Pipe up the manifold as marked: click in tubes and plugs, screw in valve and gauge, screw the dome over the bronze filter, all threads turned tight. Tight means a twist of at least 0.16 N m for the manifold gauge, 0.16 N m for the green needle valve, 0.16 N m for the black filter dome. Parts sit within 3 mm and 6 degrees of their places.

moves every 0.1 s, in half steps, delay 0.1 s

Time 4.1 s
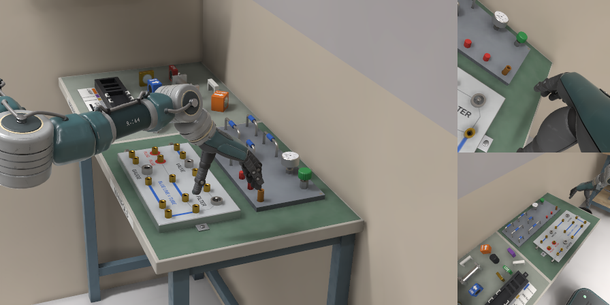C527 R504686583500600500593500538096t515488623i521606624m504606625r487607622l472604602e423633514

hold
R498500502
hold
hold
Ri501500500r500492501l500499501
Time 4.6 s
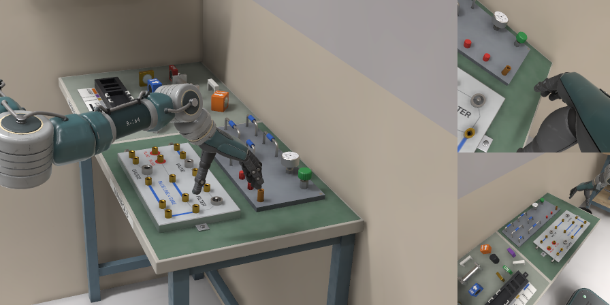C527 R504686583500600500593500538096t515488623i521606624m504606625r487607622l472604602e423633514

Ri502500500m501500500r500462496l502480507
Rm502500500r502438471l505448498
Ri502500500m502500500r503449450l507439471
Rr503477453l505462452
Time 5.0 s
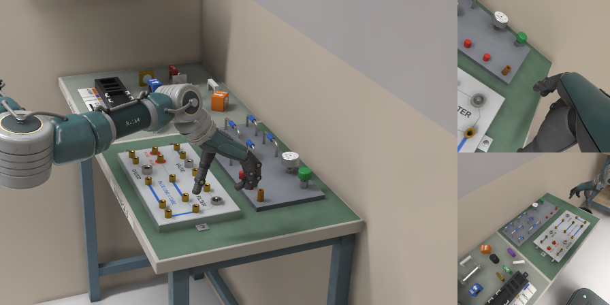C527 R504686583500600500593500538096t515488623i523605624m505606625r488551604l475563606e423633514

Rl502489465
Rr500500492l500501484
hold
R498494516t500505501i500491501m500494500r500500499l500500497
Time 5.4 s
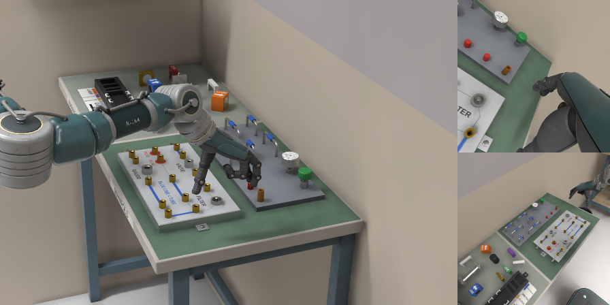C527 R504686583500600500593500538096t515488623i524605624m506606625r490540567l479539562e423633514

R497484540t500511501i500486501m500489500r500500499
R497480570t500511501i500487500m500488500
R496486594t500512500i500489500m500488500
R496494608t500512500i500488500m500488500
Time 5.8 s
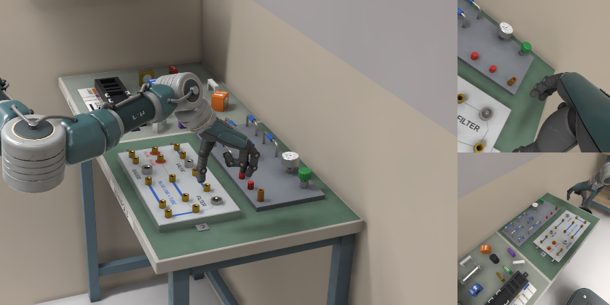C527 R504683593500600500593500538078t515499624i524590625m506594625r490540566l478539560e427637517

R496498612t500512500i500488500m500488500
R496498610500502500500t500512500i500488500m500488500
R496498610t500511500i500488500m500488500
R496500610t500510500i500489500m500488500
